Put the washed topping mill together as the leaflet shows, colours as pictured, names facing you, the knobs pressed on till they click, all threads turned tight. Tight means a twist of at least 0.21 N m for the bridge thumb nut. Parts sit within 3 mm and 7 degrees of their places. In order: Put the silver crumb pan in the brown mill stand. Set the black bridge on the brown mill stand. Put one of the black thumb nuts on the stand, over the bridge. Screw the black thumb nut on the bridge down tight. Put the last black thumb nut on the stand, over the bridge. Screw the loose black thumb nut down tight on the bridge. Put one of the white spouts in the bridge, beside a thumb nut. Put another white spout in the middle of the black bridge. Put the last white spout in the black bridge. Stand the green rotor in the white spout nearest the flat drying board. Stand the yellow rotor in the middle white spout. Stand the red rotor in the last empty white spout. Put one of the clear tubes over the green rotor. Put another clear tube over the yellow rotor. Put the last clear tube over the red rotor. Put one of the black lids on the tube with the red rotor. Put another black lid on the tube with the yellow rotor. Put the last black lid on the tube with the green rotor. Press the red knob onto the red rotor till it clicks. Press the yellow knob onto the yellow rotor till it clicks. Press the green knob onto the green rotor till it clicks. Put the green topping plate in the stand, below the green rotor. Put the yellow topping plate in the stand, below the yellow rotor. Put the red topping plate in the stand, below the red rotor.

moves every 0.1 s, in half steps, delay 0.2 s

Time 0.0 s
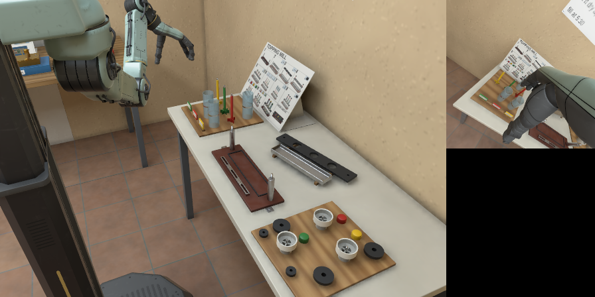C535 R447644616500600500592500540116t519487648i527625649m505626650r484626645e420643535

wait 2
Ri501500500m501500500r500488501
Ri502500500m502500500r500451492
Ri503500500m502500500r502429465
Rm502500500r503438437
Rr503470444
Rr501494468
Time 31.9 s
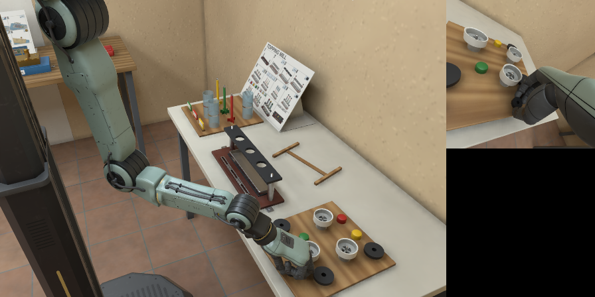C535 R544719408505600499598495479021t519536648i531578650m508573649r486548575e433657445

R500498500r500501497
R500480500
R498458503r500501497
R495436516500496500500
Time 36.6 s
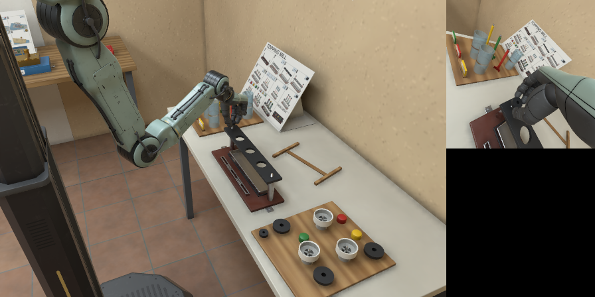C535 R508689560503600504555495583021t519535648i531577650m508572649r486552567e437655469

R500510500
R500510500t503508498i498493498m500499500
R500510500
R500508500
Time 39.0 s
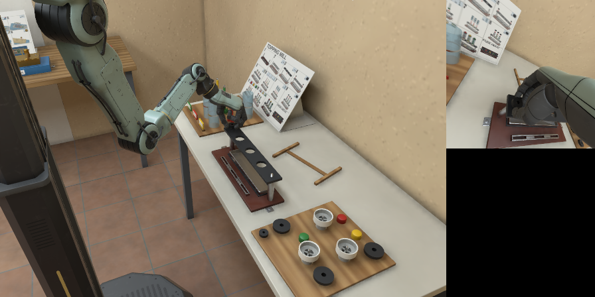C535 R507692560506600500600494500021t519535648i530577650m508572649r486552567e435652480

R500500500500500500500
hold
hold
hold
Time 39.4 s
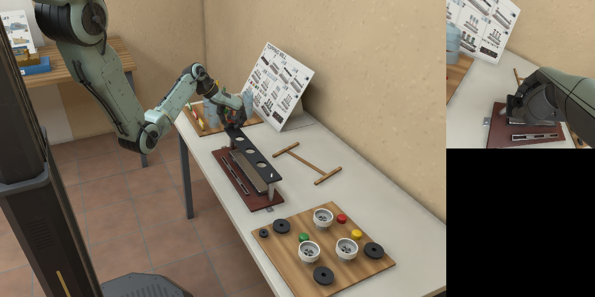C535 R507692560505600500600495499021t519535648i530577650m508572649r486552567e435652480

R500500500
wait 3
Rt501506499i500496499
Rt500502500i500499500
Rt500499500i500501500m500501500
hold
Rt500499500i500501500m500502500
Rt500499500i500501500
Rt501496500i500504500m500504500
Rt501493500i500506500m500509500r500498504
Rm500510500r500499506
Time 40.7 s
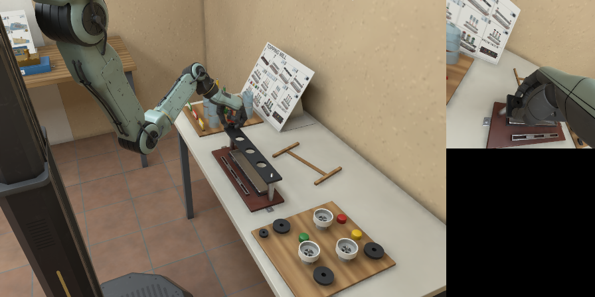C535 R507692560505600500600495499025t519533648i531579650m508574650r486552567e435652480

Rt500497500r500499506
Rr500499507
Rt500501500
Rr500498505
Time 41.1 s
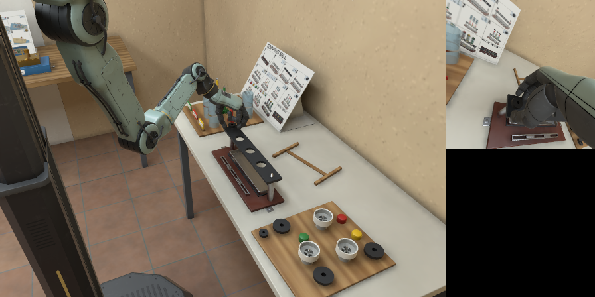C535 R507692560505600500600495499039t520527648i531585650m508584649r486551573e435652480

hold
Rr500499502
hold
hold
R502500504499500506500t500499500i500501500m500501500
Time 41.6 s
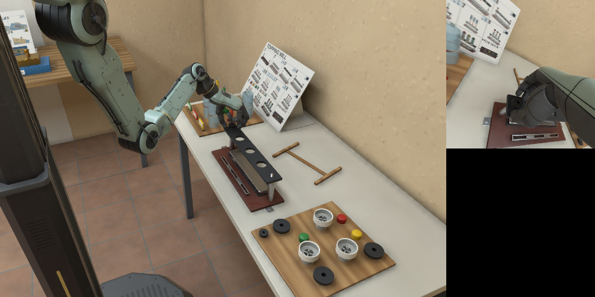C535 R507692560505600500600495499038t520528648i531585650m508585650r486548579e435652480

R502502513500500512500
R495502536
R488502553499498502500
R477498535500496500500
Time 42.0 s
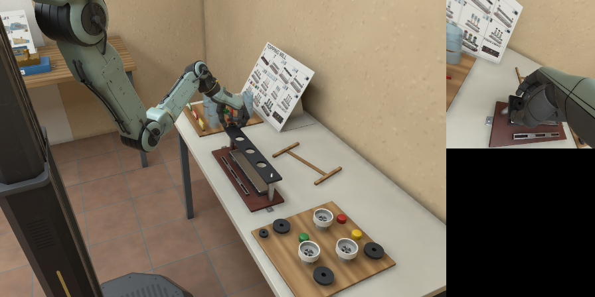C535 R507692561501600500600499499040t520527648i531585650m508585650r486548579e436652482

R471498502500496500500
R485500475500496500500
R502500464500496500500m500498500
R507502453499498502500m499494499
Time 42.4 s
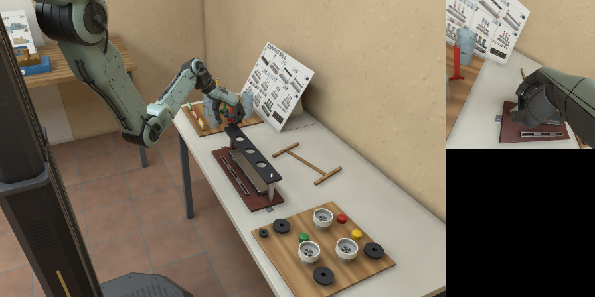C535 R502692568501600500600499502042t520527648i531586650m509589650r486548579e436650486

R502502450499498502500m498491499
R493502452500496500500m499491498
R493502457i499496499m499494498
R509504468499498502500i498491499m500500499
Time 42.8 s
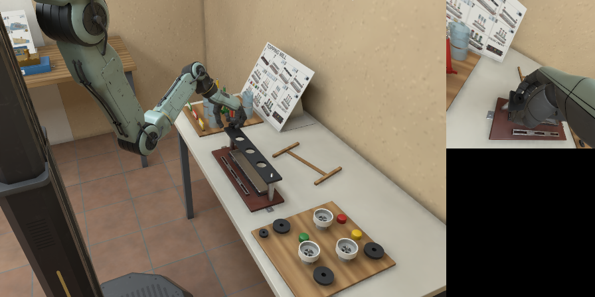C535 R504692559500600500600500505043t520527648i532591651m508586650r486548579e434653479

R530502485499496502500i498489498m500502500
R545500510i499494499m501503501
R547500530500498500500i501500500
R523500532500496500500i501502501
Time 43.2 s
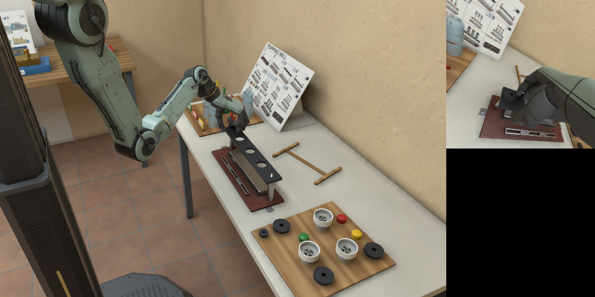C535 R507692554500600500600500508039t520527648i530584649m508584649r486548579e434654475

R495500525
R488498525501496498500i500501500
R494500529501496498500t506504500
R505500531501496498500
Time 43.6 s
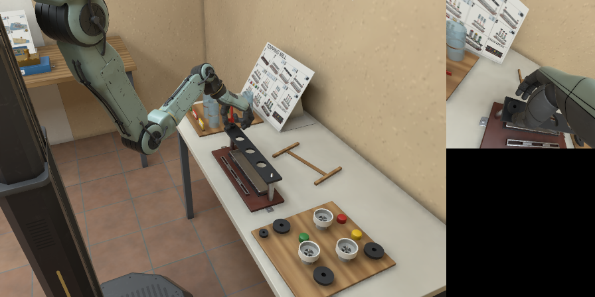C535 R510692560500600500599501510043t515524648i531585650m509585650r486548579e437652480

R508500530t506507500
R484500528500498500500t505509500
R453500521500496500500t503509499
R448498506t499502500
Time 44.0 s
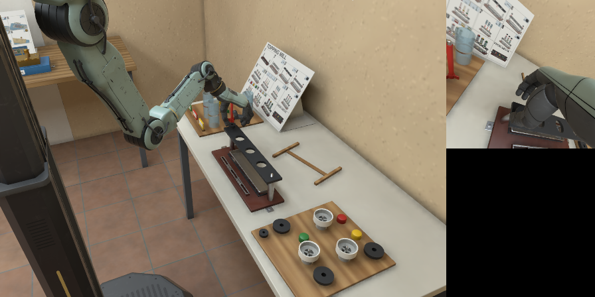C535 R510692566500600500599500513042t521525649i531585650m509585650r486548579e439651484

R462500489500496500500t497498500
R488500477502496501500
R509502466502496501500t498497500
R513504454499496502500m498495499
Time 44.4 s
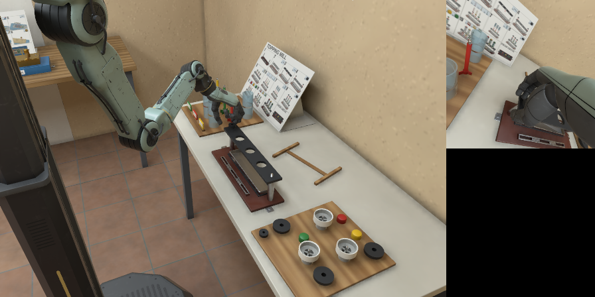C535 R501692567501600500599499516040t520529649i531585650m509589651r486548579e435652482

R507502448m498493498
R501502452499498502500m498492498
R497502457m499495499
R513502470498496499500i498491499m500500501
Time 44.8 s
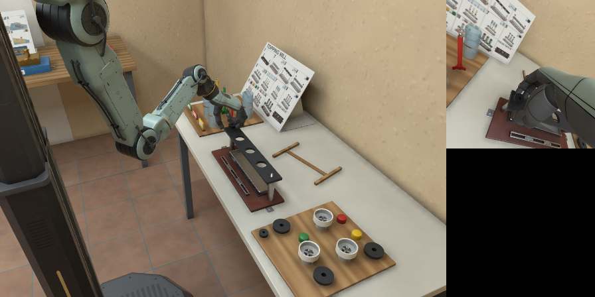C535 R504692558500600501598500519043t519527649i532591650m508586650r486548579e434654476

R531502490i498489499m501502501
R544500516500496500500i498493499
R543500537i500499500
R519502534500496500500i500502500
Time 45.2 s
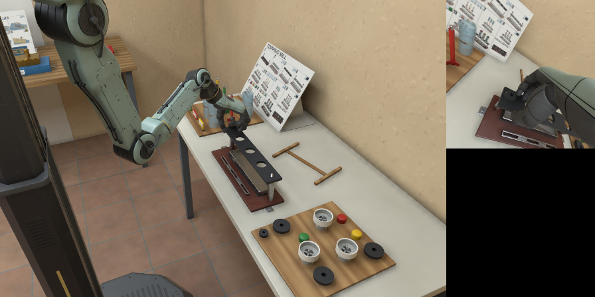C535 R508692554501600500598499522039t519527649i530584650m508585650r486548579e433655472

R491500523500496500500i501503501
R482498522t505503500
R488500528501498498500t506504500
R500500532500496500500t507505500
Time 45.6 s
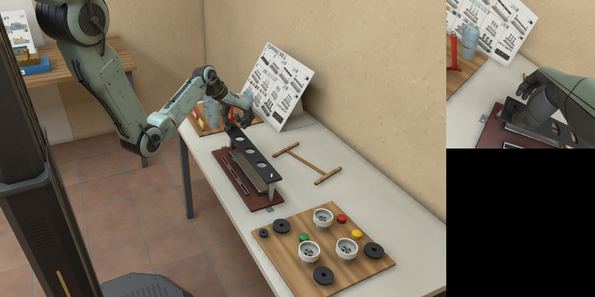C535 R511693560500600500597500525043t515524649i531585650m508586650r486548579e437653478

R505500531500496500500
R480500526501496498500t505508500
R450500515t502508499
R445498498500496500500t499501500
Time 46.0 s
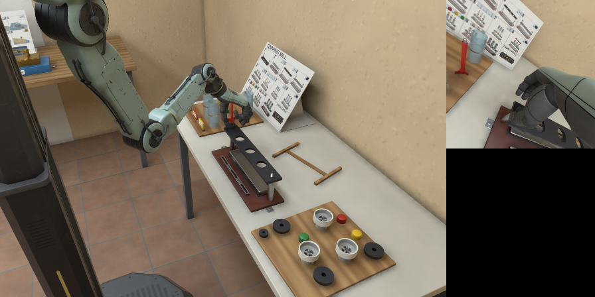C535 R510693566500600500596500527044t521523649i531585650m508586650r486548579e438652481

R463500483t497498500
R492500474502496501500t497497500
R515502467501496503500
R521504457499496502500m498495499
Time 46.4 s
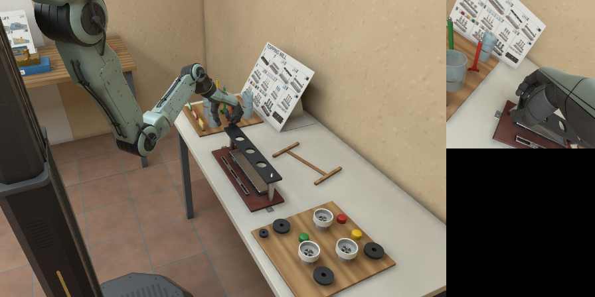C535 R500692566501600500595499530040t521528649i531585650m509589651r486548579e434653479

R515504451m498493498
R507500453500498500500m498492498
R504502458i499496499
R518502473497498501500i498491498m501500500
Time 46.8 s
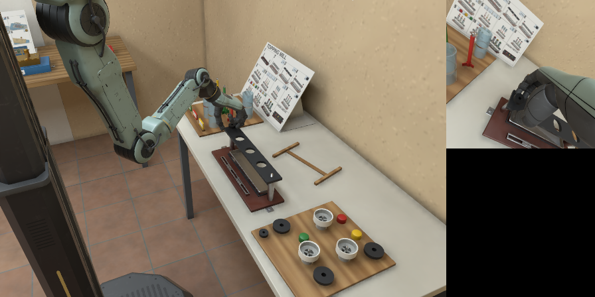C535 R504692558500600501594499533043t520527649i532591651m508586650r486548579e433655473

R530502492499496502500i498490498m501502500
R523500500i499494499m501502501
R509500501i500500501
hold
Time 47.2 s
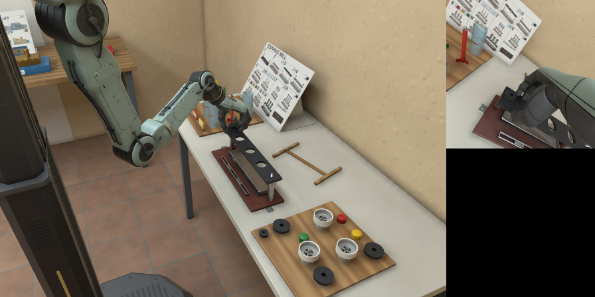C535 R509693554500600500594500535039t520527649i530584649m508585649r486548579e433655470

Ri501502500
R503500502
R517498522500498500500i500501500
R528496539500496500500
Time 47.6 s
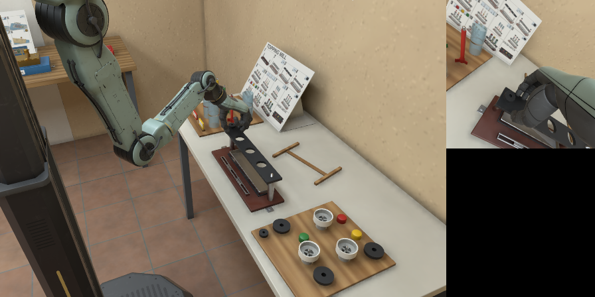C535 R509693554500600500594500535039t520527649i531585650m508586650r486548579e434655471

R511496537
R489498523500496500500
R481498521501496498500
R485498526501496498500t506503500
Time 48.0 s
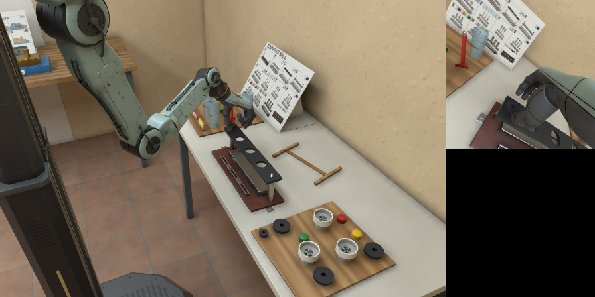C535 R512692560499600500593501537043t515524648i531586650m508586650r486548579e437653476

R495500532t506504500
R500500532500498500500t506505500
R476500521500496500500t505508500
R449500507
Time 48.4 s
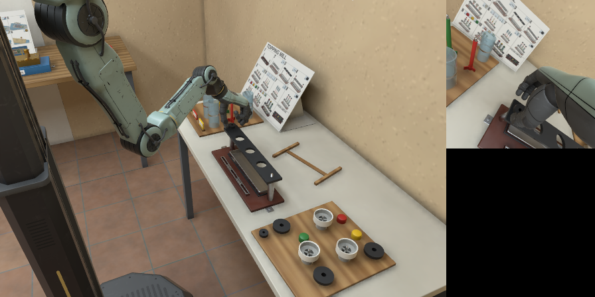C535 R509692565500600500592500540045t519522649i531586650m508586650r486548579e437653478

R448500490503496499500t499502500
R467498478503496499500t498498500
R495500474500496500500t497498500
R517502471499496502500t498498500m499497499
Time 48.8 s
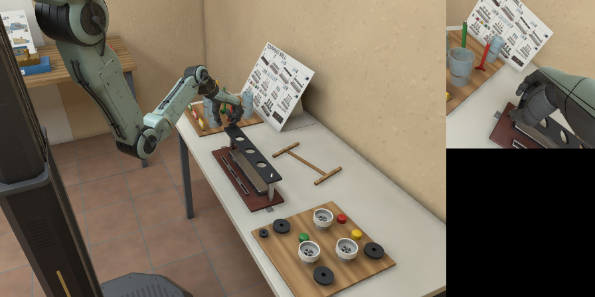C535 R501692566501600500590499543038t522529649i531586650m509586650r486548579e434654477

R526504460m498494498
R523502453499498502500m498492498
R514502453m498491498
R511502458498498499500m499494498
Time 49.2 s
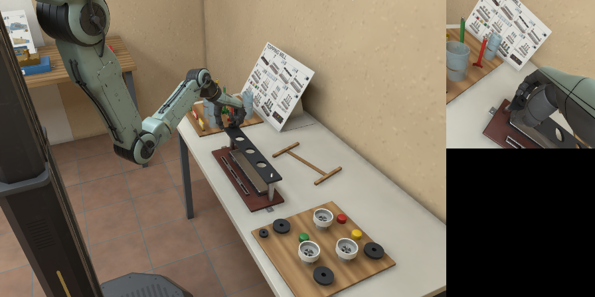C535 R503692561500600501589499545043t520527649i531586650m509591651r486548579e433655472

R520502477497496501500i498491499m501500500
R532502500499496502500i499490499m501503501
R537500528500496500500i499493499
R531500546i500499500
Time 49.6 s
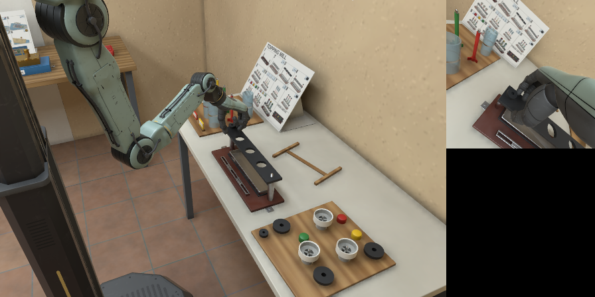C535 R508692554500600500588500548039t519527649i530586650m508583649r486548579e433656468

R508500537498496499500i500502500
R485500521
R477498519503496499500t504502500
R481500524503496499500t506503500
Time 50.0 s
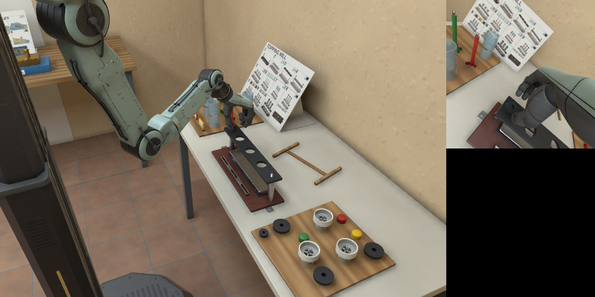C535 R512693561500600499586501550042t515525649i530584650m508586650r486548579e438653475

R492500530t507504500
R496500530500498500500t506506499
R473500519500496500500t505508499
R448500502500496500500t502508499
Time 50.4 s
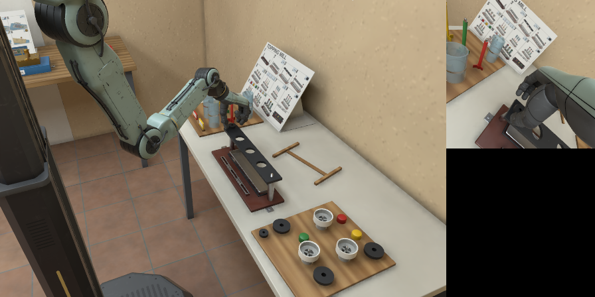C535 R509692566500600500585500553045t520521649i530585650m508586650r486548579e437653476

R450500482500496500500t499501500
R470498473502496501500t497498500
R500500472502496501500
R523502472500496500500
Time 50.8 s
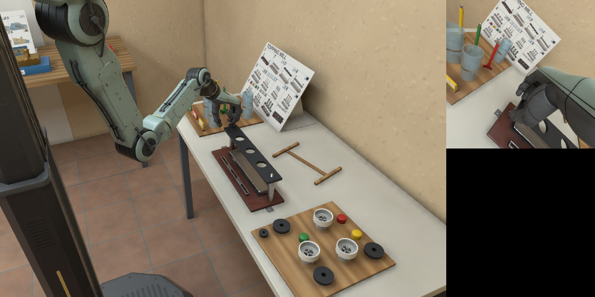C535 R500692565500600500583500555038t522529648i530585650m508586650r486548579e434654474

R530504464m498494498
R527502458499498502500m498492498
R518500457m499491498
R516502461498498499500
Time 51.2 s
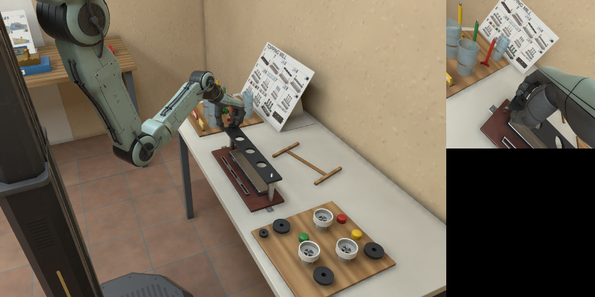C535 R504693559500600501582499558043t520527648i531587650m508590651r486548579e433655470

R524502479498496499500i499491499m500501500
R533502503i499489498
R534500534500496500500
R525500549i500499500
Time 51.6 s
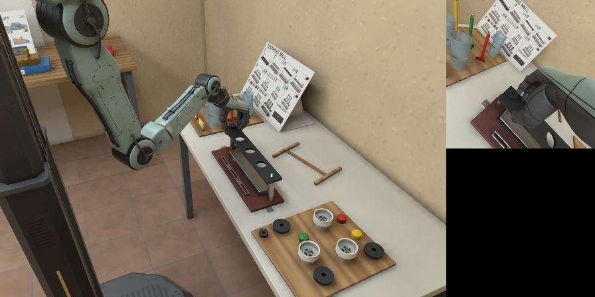C535 R509693554500600500580500560040t520527648i531586650m508584649r486548579e433656467

R503500539500496500500i500503501
R482500519500496500500
R475498515
R478498522500498500500t506503500
